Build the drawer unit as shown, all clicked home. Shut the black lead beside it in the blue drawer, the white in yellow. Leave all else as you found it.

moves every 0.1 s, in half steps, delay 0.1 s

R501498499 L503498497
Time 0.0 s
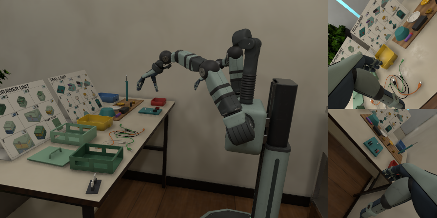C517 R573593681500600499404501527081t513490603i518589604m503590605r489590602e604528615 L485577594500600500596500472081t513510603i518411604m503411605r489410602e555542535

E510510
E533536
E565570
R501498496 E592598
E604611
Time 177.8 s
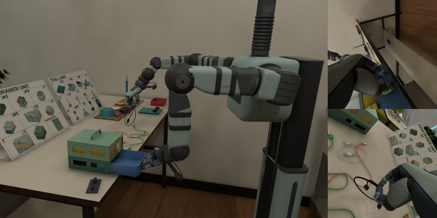C517 R465602583500600500413500451000t515532591i516544592m506538553r492536547e550539609 L490630480422562513484500401008t513477605i513449605m506463556r491464550e517536432

R506500498
hold
hold
hold
hold
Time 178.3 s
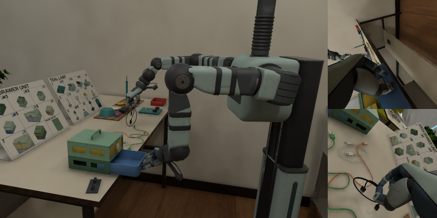C517 R466603583500600500413500451000t515532591i516544592m506538553r492536547e551539610 L490630480422562513484500401008t513477605i513449605m506463556r491464550e517536432

hold
hold
hold
hold
hold
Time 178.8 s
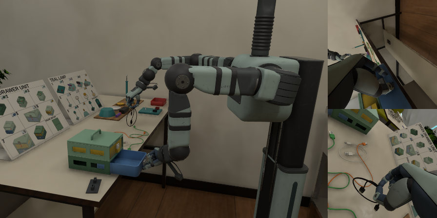C517 R466602583500600500413500451000t515532591i516544592m506538553r491536547e551539610 L490630480422562513484500401008t513477605i513449605m506463556r491464550e517536432

hold
hold
hold
R503492488
R505488476
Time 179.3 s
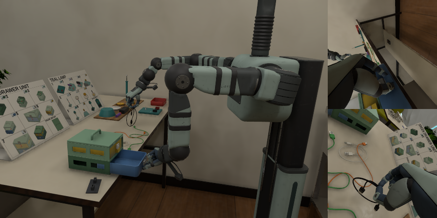C517 R466602582500600500413500451000t515532591i516544592m506538553r491536547e551539610 L490630480422562513484500401008t513477605i513449605m506463556r491464550e517536432

R506480458
R507472442
R507464426500502500500
R512460412500504500500
R513458404
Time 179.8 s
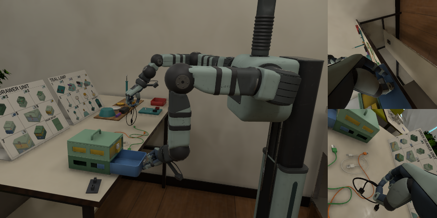C517 R467595567500600500412500452000t515532591i516544592m506538553r491536547e548536608 L490630480422562513484500401008t513477605i513449605m506463556r491464550e517536432

R513462400500502500500e463490476
R511470398500502500500e453492468
R513480394500502500500e450488462
R513486392500502500500e446488455
R513492392500504500500
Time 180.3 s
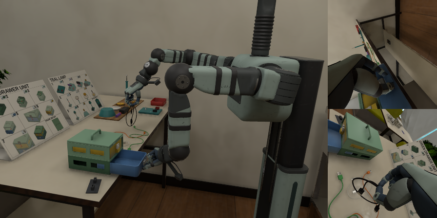C517 R470589540500600500411500454000t515532591i516544592m506538553r491536547e537533600 L490630480422562513484500401008t513477605i513449605m506463556r491464550e517536432

R513496390
R513498392500502500500
R513500392500502500500
R513504392e446498419
R513508392500504500500e450500414
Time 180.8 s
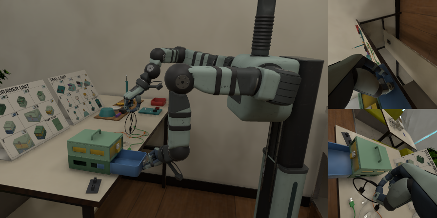C517 R473589512500600501410500456000t515532591i516544592m506538553r492536547e523530582 L490630480422562513484500401008t513477605i513449605m506463556r491464550e517536432

R515512395e456504412
R513514396500502502500
R513518402500502502500
R512514414
R511512430498502500500
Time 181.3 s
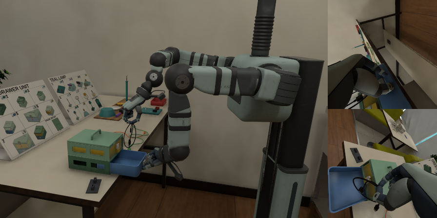C517 R475593486500600501409500459000t515532591i516544592m506538553r491536547e514530559 L490630480422562513484500401008t512477605i513449605m506463556r491464550e517536432

R508508452
R505504470
R503500486
hold
hold
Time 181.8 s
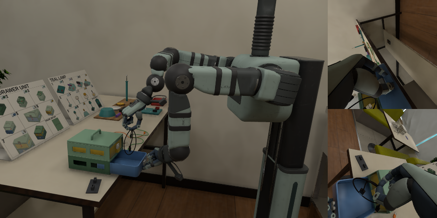C517 R476594479500600500409500459000t515532591i516544592m506538553r492536547e513530552 L490630480422562513484500401008t512477605i513449605m506463556r491464550e517536432

hold
hold
hold
R504500502
R502500504
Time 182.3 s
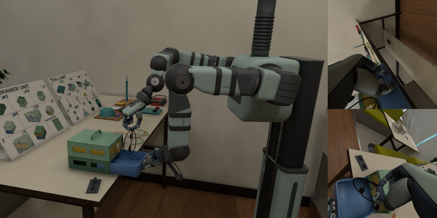C517 R476594479500600500409500459000t515532591i516544592m506538553r491536547e513530552 L490630480422562513484500401008t513477605i513449605m506463556r491464550e517536432

hold
hold
hold
R502512500e496518496
R502526498
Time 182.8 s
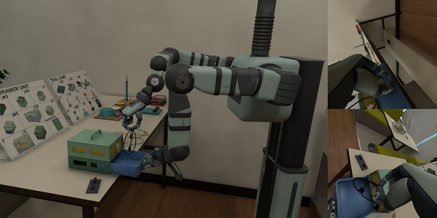C517 R476595479500600500409500459000t515532591i516544592m506538553r491536547e512531552 L490630480422562513484500401008t513477605i513449605m506463556r491464550e517536432

R500544498502496500500
R498554500502494500500
R500558504500490500500
R504552508498484502500
R507546514500480502500
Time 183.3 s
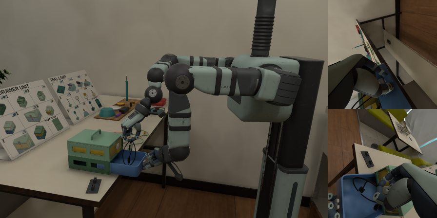C517 R476609479500600500412500452000t515532591i516544592m506538553r491536547e512539554 L490630480422562513484500401008t512477605i513449605m506463556r491464550e517536432

R511542517500476500500e504530534
R513540517500474500500e506530536
R513542517500472500500e508530532
R509542514500470500500
R505542514500470500500
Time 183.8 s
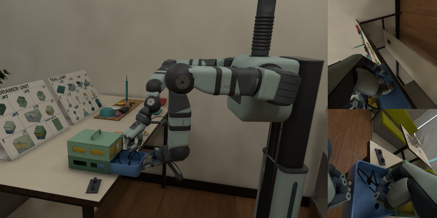C517 R478620483500600501426500433000t515532591i516544592m506538553r491536547e514546562 L490630480422562513484500401008t513477605i513449605m506463556r491464550e517536432

R502542508500470500500
R496542502498470500500
R494538496498474500500
R494532496500480500500
R496522496500488500500
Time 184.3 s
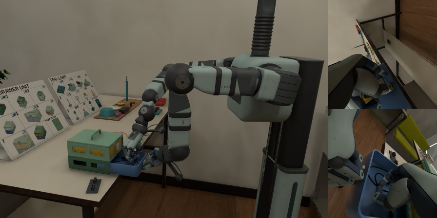C517 R477631484500600500444500417000t515532591i516544592m506538553r491536547e514551562 L490630480422562513484500401008t513477605i513449605m506463556r491464550e517536432

R500514496500494500500
R502508498
hold
hold
hold
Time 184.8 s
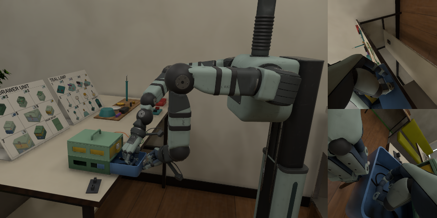C517 R476633483500600500447500415000t515532591i516544592m506538553r492536547e514552561 L490630480422562513484500401008t513477605i513449605m506463556r491464550e517536432

Rt500506496i501495496r500500501
Rt499496499i499506499m500499504r500499504
Rt498486500i498517500m500499507r500498507
Rt498483500i497520500m500499505r500500506
Rt499485500i498516500m499500505r500499505
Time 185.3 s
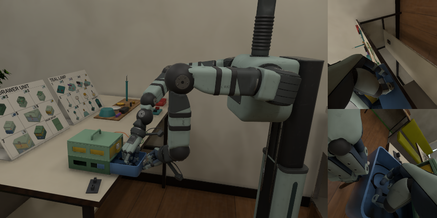C517 R476633483500600500447500415008t514524591i515554592m506536558r492534552e514552561 L490630480422562513484500401008t512477605i513449605m506463556r491464550e517536432

Ri499508499m499500504
hold
hold
R502492500
R502482500
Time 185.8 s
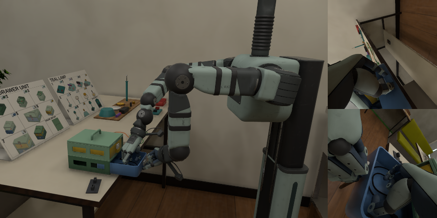C517 R476633483500600500447500415025t513513591i513566591m505536563r492534555e514552561 L490630480422562513484500401008t512477605i513449605m506463556r491464550e517536432

R502470500
R504460498e500484506
R502446498e500478508
R502432500
R502428500
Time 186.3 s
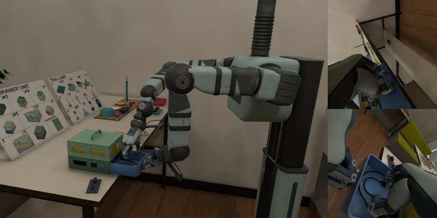C517 R476621483500600500447500415025t513513591i513566591m505536563r492534555e514546563 L490630480422562513484500401008t513477605i513449605m506463556r491464550e517536432

R502436500
R504458500
R502480500
hold
hold
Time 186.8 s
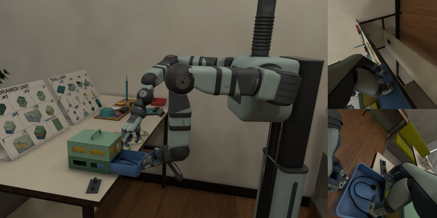C517 R476611483500600500447500415025t513513591i513566591m505536563r492534555e514539564 L490630480422562513484500401008t513477605i513449605m506463556r491464550e517536432

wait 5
R508500508500502500500t500503500i500497500
R513500523500506500500t500505500i500495500
R520502541500512500500
R525502557500516500500i500495500e518506553
R528506575500520500500i500497500e527510567 L496498502
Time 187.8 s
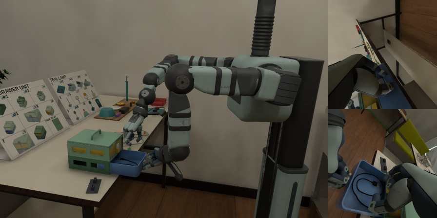C517 R478612487500600500443500418019t513517591i514562591m505536563r492534555e516539569 L490630480422562513484500401008t512477605i513449605m506463556r491464550e517536432

R526508587500524500500e535506572 L486498503
R510512589500528500500e535504564 L470498509
R488512582500528500500t500501499i500497499m500500499e532510550 L455498510
R462518574500528500500t501500500i500499500 L447500510
R439520567500528500500i500499500 L445498509
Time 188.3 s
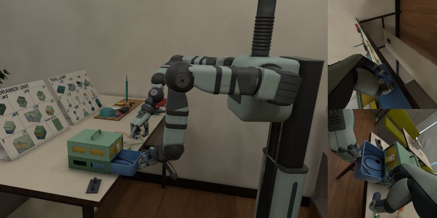C517 R480615511500600500425500434016t513519590i514558591m505536562r492534555e525542587 L482630482422562513484500401008t513477605i513449605m506463556r491464550e517535434

R425522563502528500500t501501500i500501500 L447498510
R417524560502528500500t500501500i500501500m500500501 L447498510
R415522558500528502500 L449498510
R413522556500528502500 L451498510
R415522554500528500500 L460498508
